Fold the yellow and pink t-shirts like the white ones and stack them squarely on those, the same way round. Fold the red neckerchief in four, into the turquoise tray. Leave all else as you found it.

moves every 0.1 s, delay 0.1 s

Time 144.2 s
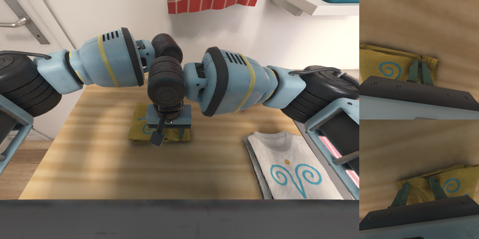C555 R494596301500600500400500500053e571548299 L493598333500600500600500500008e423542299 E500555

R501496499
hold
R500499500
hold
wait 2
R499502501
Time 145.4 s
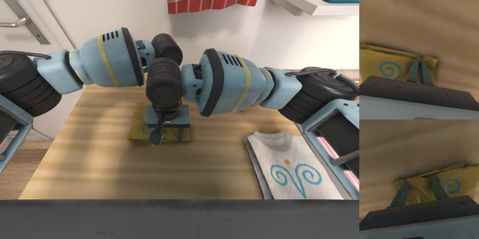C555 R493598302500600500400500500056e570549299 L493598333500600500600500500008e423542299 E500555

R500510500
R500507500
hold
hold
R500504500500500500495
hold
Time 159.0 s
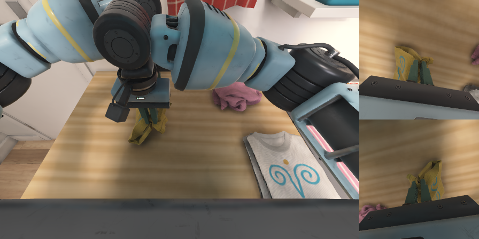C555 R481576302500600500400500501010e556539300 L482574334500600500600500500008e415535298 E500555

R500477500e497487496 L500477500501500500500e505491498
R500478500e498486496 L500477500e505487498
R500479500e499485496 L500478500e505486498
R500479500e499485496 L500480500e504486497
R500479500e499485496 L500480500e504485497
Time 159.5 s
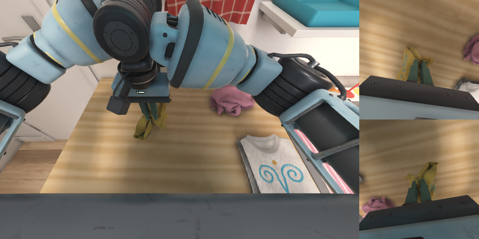C555 R481575306500600501400500500010e554544301 L482574338500600501600500500008e418541300 E500555

R500480500e498485495 L500480500e505485497
R500480500e498485495 L500480500e505485496
R500480500e498486494 L500480500e505486496
R500483500e498489493 L500484500e506488495
R500490500e499493492 L500491500499500500500e505491494
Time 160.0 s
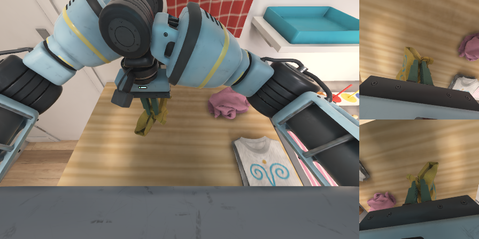C555 R481576310500600501400500500010e553548303 L482574342500600501600500500008e420546302 E500555

R500497500499501500500e499501494 L500498500e505499496
R500502500e499506497 L500503500
R500501500500500500500
hold
hold
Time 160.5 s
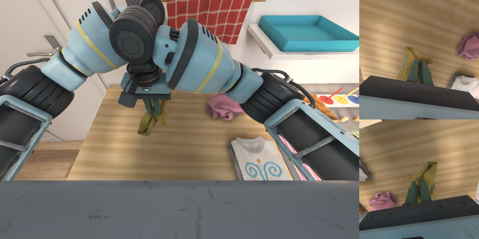C555 R481581313500600500400500501010e552554303 L482580345500600500600500500008e421551304 E500555

hold
L500499500
hold
hold
hold
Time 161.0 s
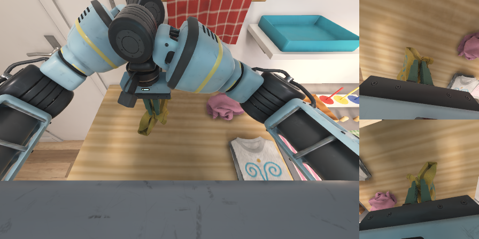C555 R481580313500600500400500500010e552554304 L482579345500600500600500500008e421551304 E500555

hold
hold
hold
hold
hold
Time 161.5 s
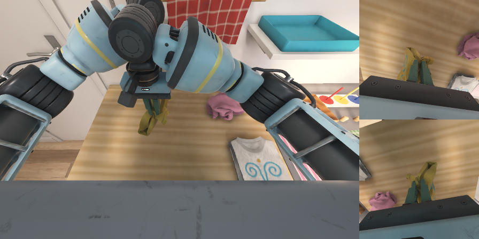C555 R481580313500600500400500500010e552554304 L482579345500600500600500500008e421551304 E500555

hold
hold
hold
hold
hold
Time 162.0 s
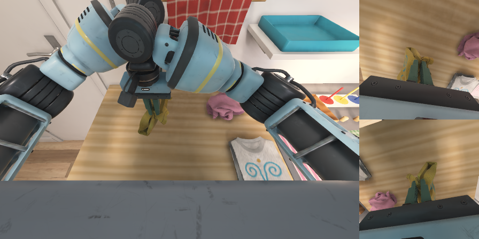C555 R481580313500600500400500500010e552554304 L482579345500600500600500500008e421551304 E500555

hold
hold
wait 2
R502500499500498500500 L500500499500499500500
R504501498500496500500e507495502 L499500498500497500500e497495500
R507501497500494500500e513489503 L499500497500493500500e494491500
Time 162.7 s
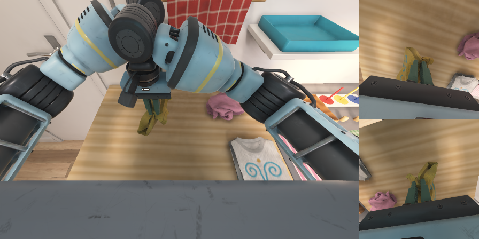C555 R482580312500600500400500498010e553553304 L482579344500600500600500501008e421550304 E500555

R510500496500491500500e516487503 L499500495500490500500e492490499
R513501494500488500500e518487503 L498501493500488500500e491490499
R514501494500486500500e520486502 L497501492500486500500e490489499
R515501495500485500500e519485502 L498501491500486500500e491489498
R514500495500485500500e519485501 L499500491500486500500e492488498
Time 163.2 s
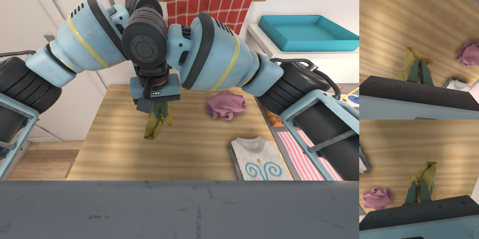C555 R488581310500600501402500479010e563546305 L481580341500600500598500522008e416544303 E500555

R514501495499486500500e518485500 L500500491499486500500e493487498
R514500496500486499500e517484499 L500500491500486500500e493486498
R514500497500485499500e516485499 L499500491500486500500e493487498
R514500497500485500500e516491499 L500500489500486500500e494493498
R514500497500486500500 L500500489500485500500e494498498
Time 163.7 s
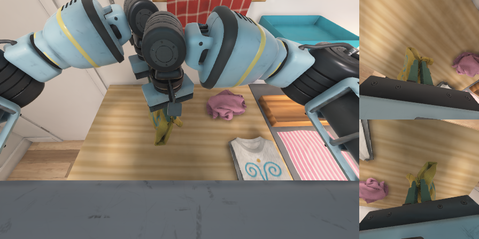C555 R496581308500600500412500453009e572539305 L481580336500600500588500547008e412538302 E500555

R513499498500485500500 L500499490500485500500
R513500498500485500500 L500500489499486500500
R513500498500485500500 L500500488499486500500
R512500499500486499500 L500499488500486500500
R512500500500486499500 L501499488500486500500
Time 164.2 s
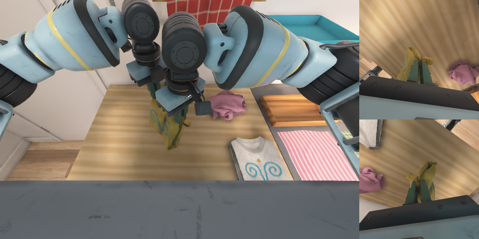C555 R502581307500600500426500433009e578539304 L481580331500600500574500567007e410539301 E500555

R512500500500485500500 L501500488500486500500
R512500500500485500500 L501500488500486500500
R511500500500486500500 L502500487500485500500
R511499500500486500500 L503500486500485500500
R511499501500485500500 L503500486500486500500
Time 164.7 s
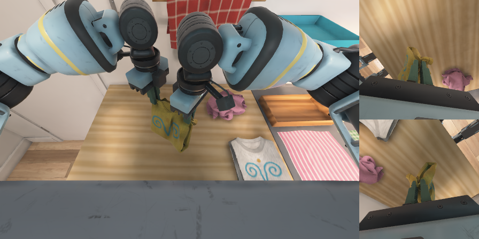C555 R509581307500600500448500415009e585541302 L481580323500600500551500586007e408539301 E500555

R510500501500485500500 L503500486499486500500e498496499
R509500500500486499500 L503500487499486500500
R509500500500486499500 L504500487500486500500
R509500501500486500500 L504500486500486500500
R509500501500485500500 L505500486500486500500
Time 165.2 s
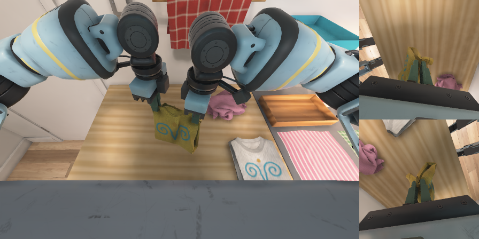C555 R514581307500600500470500405009e589541301 L483580316500600500530500595007e408538300 E500555

R508500501500485500500e509497497 L506499486500486500500
R507500502500486500500e509491497 L506500486500486500500
R506500502501487500500e509488497 L505500487500487500500
R505500501501489500500e507492497 L505500488500489500500
R504499501500492500500e504497498 L504499492500492500500
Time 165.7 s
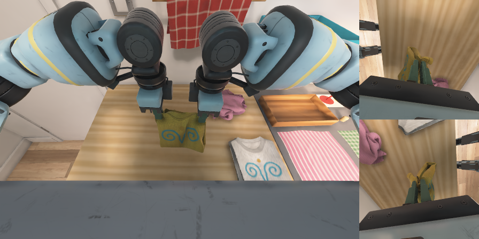C555 R518581307500600500498500400009e594538299 L486580308500600500502500600007e410537301 E500555

R502499501500495500500e502499499 L502500495499495500500
R501501500
R500500500500499500500
hold
hold
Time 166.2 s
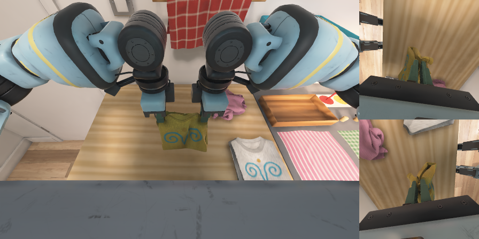C555 R519581308500600500504500400009e595538299 L486580306500600499496501600007e410537301 E500555

L500500500
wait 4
B499497500
B498493500
B497489500
B496485500
B494481500
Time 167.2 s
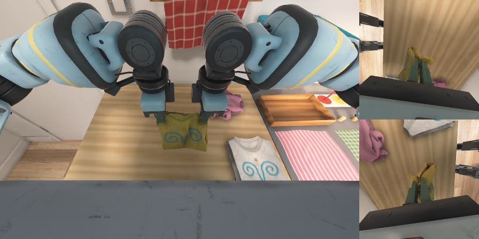C555 R519581308500600500504500400009e595538299 L487580306500600499496501600007e410537301 E500555

B493478500
B493475500
B492471499
B491468499
B490467500
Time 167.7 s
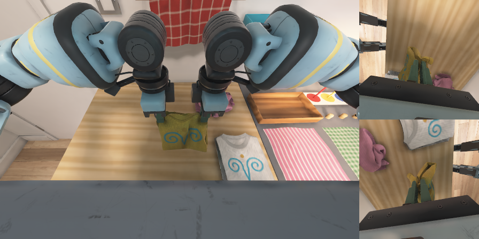C555 R519581308500600500504500400009e595538299 L487580306500600499496501600007e410537301 E500555

B490465500
B489463500
B489462499
B489462499
B489462500
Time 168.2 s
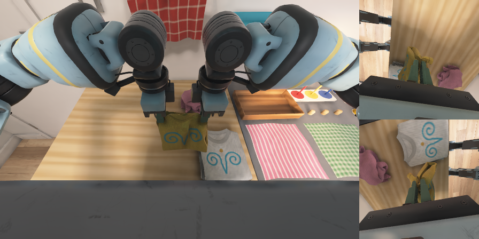C555 R519581308500600500504500400009e594538299 L486580306500600499496501600007e410537301 E500555

B489462500
B489463500
B490464499
B490466500
B491468500
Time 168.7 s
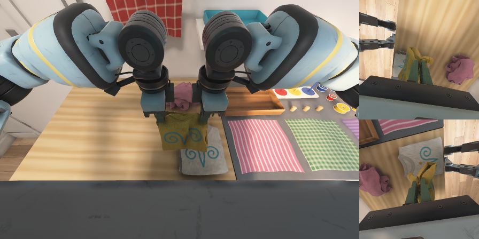C555 R519581308500600500504500400009e594538299 L486580306500600499496501600007e410537301 E500555

B492470500
B493473499
B493477499
B494481500
B495484500
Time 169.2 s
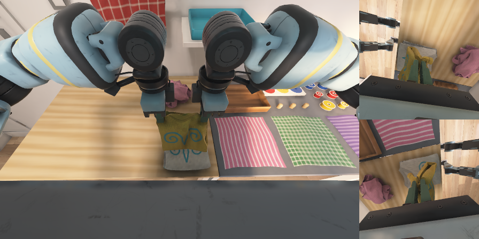C555 R519581308500600500504500400009e594538299 L486580306500600499496501600007e410537301 E500555

B497488500
B498492500
hold
L499500500
hold
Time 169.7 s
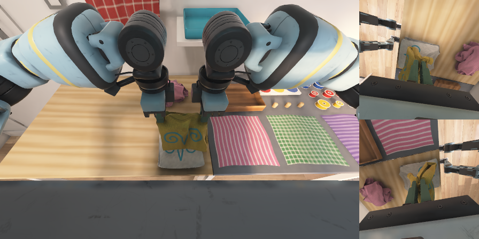C555 R519581308500600500504500400009e594538299 L486580306500600499496501600007e410537301 E500555

hold
hold
hold
hold
hold
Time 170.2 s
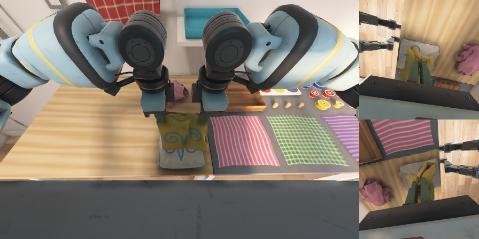C555 R519581308500600500504500400009e594538299 L487580306500600499496501600007e410537301 E500555

hold
hold
hold
hold
hold
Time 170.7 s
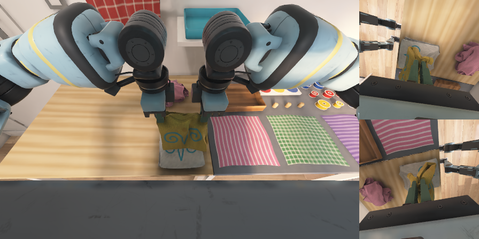C555 R519581308500600500504500400009e595538299 L487580306500600499496501600007e410537301 E500555

hold
hold
hold
hold
hold
hold
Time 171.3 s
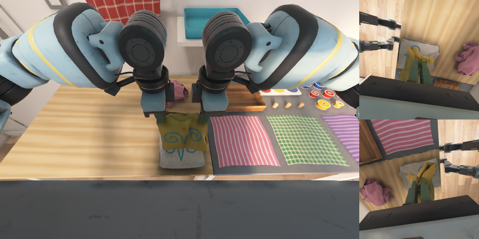C555 R519581308500600500504500400009e595538299 L487580306500600499496501600007e410537301 E500555

hold
R500501498 L500501498
R499502495500500500500 L499502496
R498503492500501500500 L498504493500501500500
R497505489500501500500 L497505491500502500500
R497508487500501500500 L497508489501502500500
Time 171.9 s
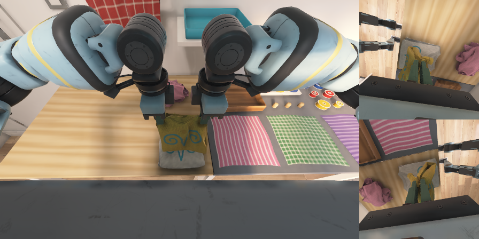C555 R519582305500600500503500400009e594539299 L486581304500600499497501600007e409538301 E500555

R498510487500502500500 L498510489
R499512488 L499512491500501500500
R499513491500501500500 L500514493500502500500
R500515493 L500516494
R500517494500501500500 L500516495500501500500
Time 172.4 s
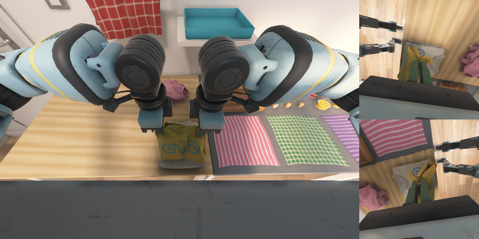C555 R518589299500600500500500400009e594543299 L485588299500600500500500600007e408542301 E500555

R500517496 L500516497
R500516499 L500516499
R500514503501500500500 L500515503501500500500
R500513508502500500500 L500513508502501500500
R500511511503500500500 L500511511503500500500
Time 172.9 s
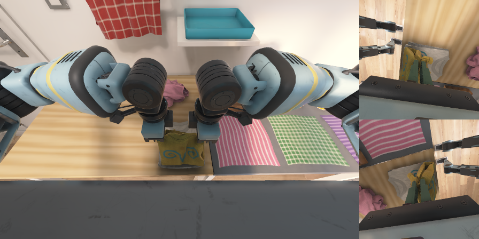C555 R518597298500600501499501400009e594547299 L485595299500600501501499600007e408546300 E500555

R501509512503500500500 L500509512503500500500
R501506510 L500506509502500500500
R500503506502499500500 L500503506
R500501503 L500501503501500500500
hold
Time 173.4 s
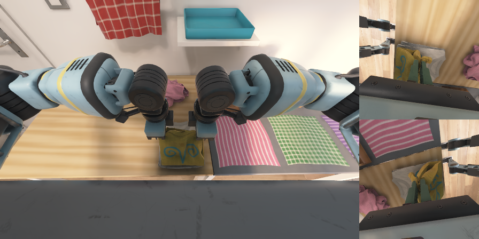C555 R518601303500600505499505400009e595549299 L485599304500600504502496600007e408548300 E500555

L500500500
hold
hold
hold
R500500500500500500500
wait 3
R500501501 L500501501
R500502503501500500500 L500502503501500500500
R500504506503500500500 L500504506503500500500
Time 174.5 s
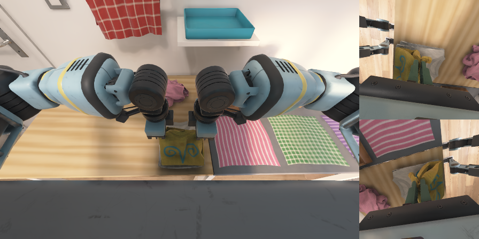C555 R518601304500600505499505400009e595549299 L485600304500600505502495600007e408548300 E500555

R500506509504500500500 L500506509504500500500
R500507511505500500500 L500508511505500500500
R499508512505499500500 L500509512505500500500
R499510511505499500500e500501500 L500510511505500500500
R500511511506500500500e500501500 L500510511505500500500
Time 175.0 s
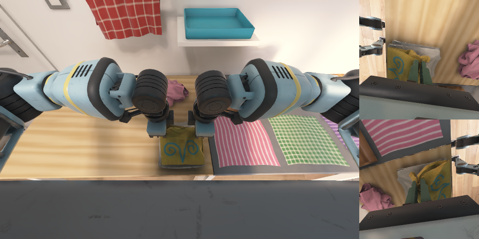C555 R518604309500599512499512401009e595550299 L485603309500599512502488599007e408550300 E500555

R500511511506500500500 L500511510506500500500e499501500
R500512510506500500500 L499512509506500500500
R500512509506500500500 L500512509506500500500
R500513508506500500500 L500513509505500500500
R499513508505500500500 L500513508504500500500
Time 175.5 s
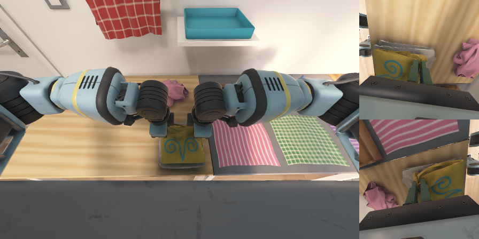C555 R518611315501597524499524403009e594553298 L485610315500597523502477597007e408552300 E500555

R500513507503500500500 L500514506503500500500
R500514505 L500514505
R500514503499500500500 L500514503499500500500
R500513502497500500500 L500513502497500500500
R500512501496500500500 L499512501496500500500
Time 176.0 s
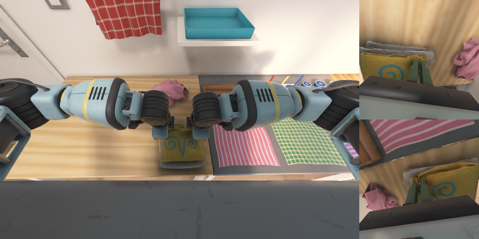C555 R518619317500597526498526403009e594557298 L485617318500597525502475597007e408556299 E500555

R500509501496500500500 L499510500496500500500
R500506501 L500507500
R500505500
R501505500499499500500 L499505501499500500500
hold
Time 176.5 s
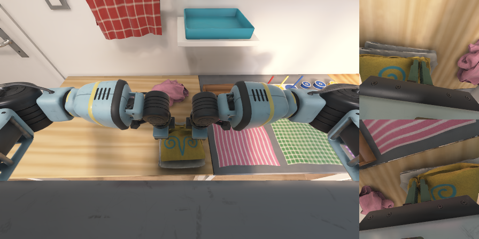C555 R518621318500598522498522402009e593558298 L486620318500598522502478598007e409557300 E500555

L499504500
hold
hold
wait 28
R501502500500500499500 L499503500
R501500500501500499500 L499500500501500501500
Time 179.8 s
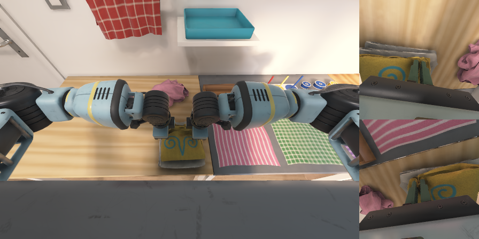C555 R518621318500598522499522402009e594558298 L486620318501598521501479598007e408557299 E500555

R500496499503500499500 L499496500503500501500
R500491499504500500500 L499492499504500500500
R500488498506500500500 L499489498506500500500
R501487498508500500500 L500487498508500500500
R501489498509500499500 L500489498508500500500
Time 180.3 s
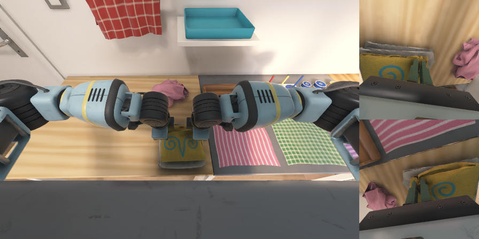C555 R518616317500595531499531405008e594556298 L485615317501595531502469595007e408555299 E500555

R500491498509500500500e498493502 L500490498509500500500e501492501
R499492497509500500500 L500491498510500500500
R500492497510500500500 L501492497510500500500
R500493497510500500500 L501493497510500500500
R500493497511500500500 L500493497511500500500
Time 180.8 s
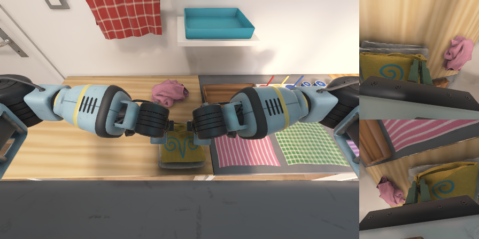C555 R518611315500588547499547412008e594553299 L485610316501588547501453588007e408553300 E500555

R500494497511500500500 L500494497511500500500
R500496497512501500500 L500496496511500500500
R500497497511501499500 L500497497511500500500
R500499497510500499500 L500499497510500500500
R500500498507500500500 L500499498507500500500
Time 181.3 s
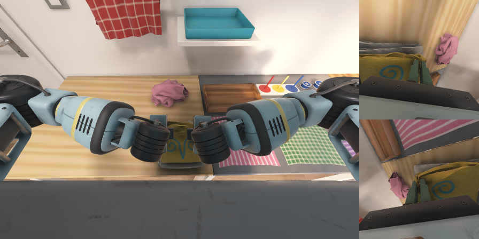C555 R518609314501578563499563422008e591554299 L485608315501578563501437578006e410554300 E500555

R501501499504500500500 L500500499504500500500
R500500500502500500500
hold
hold
hold
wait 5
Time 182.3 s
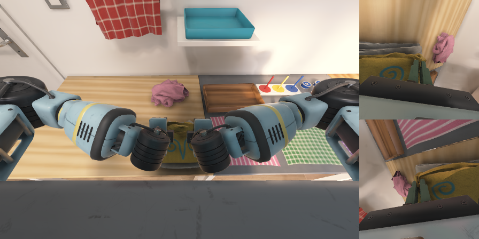C555 R518609314501574567499567426008e590555300 L485608314501575567501433575006e412554301 E500555

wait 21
R500499501501500500500 L500499501501500500500
R500497502 L500498502
R500495505501500500500 L500495505501500500500
R501493507502500500500 L499493507502499500500
R501491509502500500500 L499491509
R500490510502500500500 L499490511502500500500
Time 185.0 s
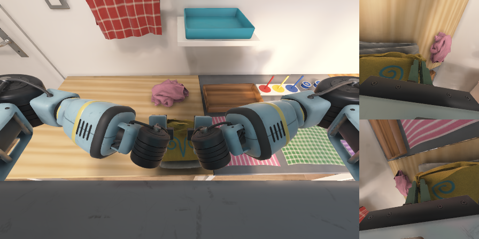C555 R518606317501573568499569427008e591554300 L485605317501573568501432573006e411553301 E500555

R500490510503500500500 L499490510502500500500e497490500
R500492509 L499492508502500500500e498491500
R500494506 L499494506
R500497503501500500500 L500497504501500500500
hold
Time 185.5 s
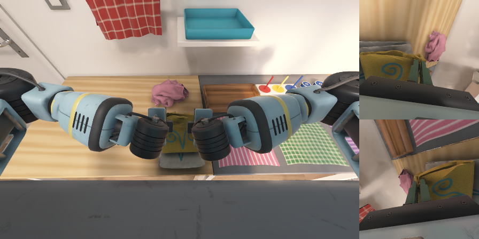C555 R518603321501571571499571429008e591551300 L485601321501571570501430571006e410550301 E500555

L500500500
hold
hold
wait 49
R500501502 L500501501
R500502503 L500502502
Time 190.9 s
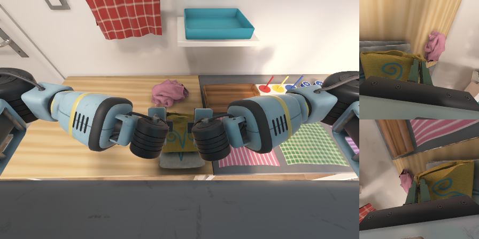C555 R518603321501571571499571429008e591551300 L485601321501571571501429571006e410550301 E500555

R501505505 L500505505
R500508506 L499508506
R500510506 L499510506
R500511505e499503500 L500511506
R500512503e499504500 L500512504
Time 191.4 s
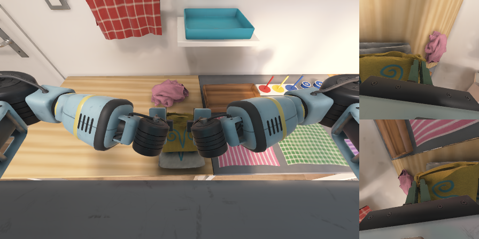C555 R518607324501571571499571429008e592553299 L485606324501571571501429571006e410552300 E500555

R500512502e498505500 L500512501
R500512500499500500500 L500512499499500500500
R500512498497500500500 L500513497497500500500
R500512496496500500500 L500513496496500500500
R500512495495500500500 L500512495495500500500
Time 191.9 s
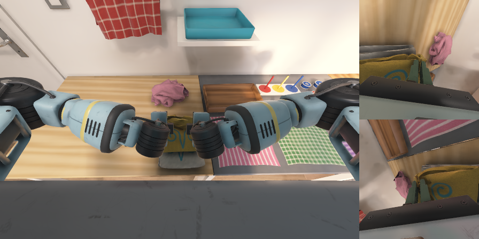C555 R518613323501573569499569427008e591555299 L485612324501573569501431573006e410555300 E500555

R500510493492500500500 L500510493492500500500
R500508491490500500500 L500508491490500500500
R500507490488500500500 L500507491488500500500e498496500
R500506491487500500500 L500506491487500500500
R500504492487500500500 L500504493487500500500
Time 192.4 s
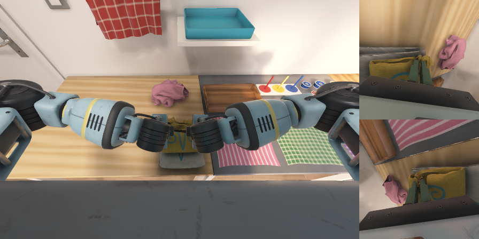C555 R518618319501585553498553415008e593557298 L485617319501585553501447585006e409555300 E500555

R500504493487500500500 L500503493487501500500
R500503495487499500500 L500502494487501500500
R501503495487499500500 L500502495488500500500
R501502496489500500500e501495500 L500502496489500500500
R500502496490500500500 L500502497490500500500
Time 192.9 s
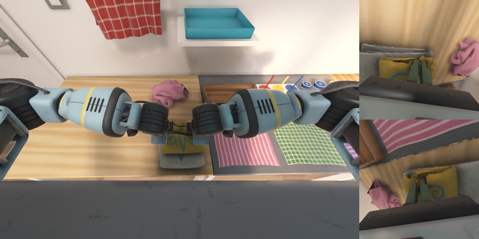C555 R518619316500594533499533406008e594555298 L485618316501594533501467594006e407555299 E500555

R500501497493500500500 L500501499493500500500
R500502498495500500500 L500501499496500501500
hold
hold
hold
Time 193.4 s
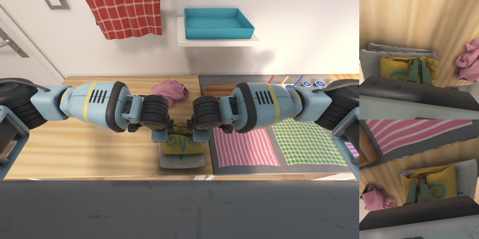C555 R518619316500596526498526404008e594555298 L485618316500596526502474596006e408555299 E500555

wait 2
R500500500501500499500 L500498500501500500500
R500497500503500499500 L500496501503500500500
R500494502506500500500 L500493503506500500500
R501491504508500500500 L500490505509500500500
R501490507509500500500 L500489507509500500500
R500491509509500500500 L499491509509500500500
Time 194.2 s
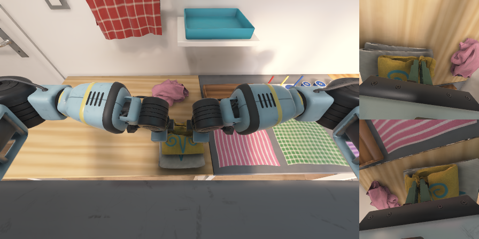C555 R518617317500594534498534406008e594554298 L485615317500594535502465594006e408553300 E500555

R499495512507500500500 L499495512507500500500
R499498514505500500500 L500499514505500500500
R500500515504500500500 L500500515504500500500
R500500515503500500500 L500500515503500500500
R500500513 L499500513
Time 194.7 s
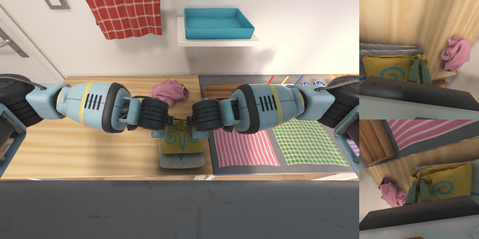C555 R518614324500589546498546411008e594553299 L485613324501589546502454589006e408552300 E500555

R500500510500500500500 L500501510499500500500
R500503507496500500500 L500503507495500500500
R500505505492500500500 L500506505491500500500e501497501
R500507505488500500500 L500508504488500500500
R500508504486500500500 L500508504486500500500
